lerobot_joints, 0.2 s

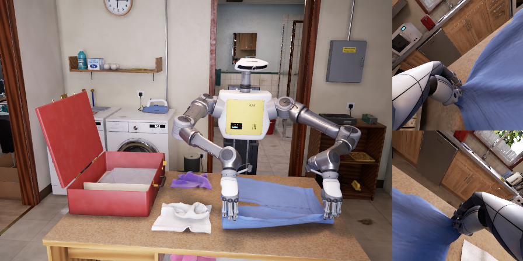R joints 78 32 -84 73 51 -58 72, 826 -76 84, 0 0 -100, 100 0 0, 0, tips 19 50 132, 26 62 136, 8 61 135, -12 54 131. L joints 51 60 -60 99 43 -59 58, 728 321 56, 0 1 -100, -100 0 0, 0, tips 19 -52 130, 27 -64 136, 6 -61 135, -11 -56 132. Torso joints 688. Base. Camera 1921 -125 729, -96 -9 -27, -9 100 1
{"right_j1.pos": 78.1, "right_j2.pos": 32.0, "right_j3.pos": -83.9, "right_j4.pos": 73.3, "right_j5.pos": 50.9, "right_j6.pos": -58.3, "right_j7.pos": 71.7, "right_grip.pos": 0, "right_thumb_x.pos": 18.7, "right_thumb_y.pos": 50.0, "right_thumb_z.pos": 131.8, "right_index_x.pos": 26.3, "right_index_y.pos": 62.0, "right_index_z.pos": 136.1, "right_middle_x.pos": 7.6, "right_middle_y.pos": 61.1, "right_middle_z.pos": 135.4, "right_ring_x.pos": -11.6, "right_ring_y.pos": 53.8, "right_ring_z.pos": 131.5, "left_j1.pos": 50.5, "left_j2.pos": 60.1, "left_j3.pos": -60.1, "left_j4.pos": 99.2, "left_j5.pos": 42.8, "left_j6.pos": -59.3, "left_j7.pos": 58.0, "left_grip.pos": 0, "left_thumb_x.pos": 19.1, "left_thumb_y.pos": -52.0, "left_thumb_z.pos": 130.4, "left_index_x.pos": 26.7, "left_index_y.pos": -64.3, "left_index_z.pos": 135.9, "left_middle_x.pos": 6.2, "left_middle_y.pos": -61.4, "left_middle_z.pos": 135.2, "left_ring_x.pos": -11.2, "left_ring_y.pos": -56.0, "left_ring_z.pos": 131.8, "t1.pos": 687.9, "forward.pos": 0.0, "left.pos": 0.0, "turn_left.pos": 0.0}

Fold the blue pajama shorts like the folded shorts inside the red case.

{"right_j1.pos": 79.4, "right_j2.pos": 34.6, "right_j3.pos": -83.8, "right_j4.pos": 78.6, "right_j5.pos": 51.7, "right_j6.pos": -60.8, "right_j7.pos": 73.5, "right_grip.pos": 0, "right_thumb_x.pos": 22.6, "right_thumb_y.pos": 82.5, "right_thumb_z.pos": 112.2, "right_index_x.pos": 20.5, "right_index_y.pos": 36.5, "right_index_z.pos": 123.8, "right_middle_x.pos": 6.1, "right_middle_y.pos": 47.9, "right_middle_z.pos": 128.8, "right_ring_x.pos": -11.6, "right_ring_y.pos": 53.7, "right_ring_z.pos": 131.5, "left_j1.pos": 50.7, "left_j2.pos": 61.4, "left_j3.pos": -59.7, "left_j4.pos": 101.4, "left_j5.pos": 43.5, "left_j6.pos": -60.5, "left_j7.pos": 58.5, "left_grip.pos": 0, "left_thumb_x.pos": 22.1, "left_thumb_y.pos": -81.7, "left_thumb_z.pos": 112.3, "left_index_x.pos": 21.6, "left_index_y.pos": -39.2, "left_index_z.pos": 124.2, "left_middle_x.pos": 5.8, "left_middle_y.pos": -48.7, "left_middle_z.pos": 128.8, "left_ring_x.pos": -11.2, "left_ring_y.pos": -55.9, "left_ring_z.pos": 131.8, "t1.pos": 686.7, "forward.pos": -0.1, "left.pos": -0.1, "turn_left.pos": 0.0}
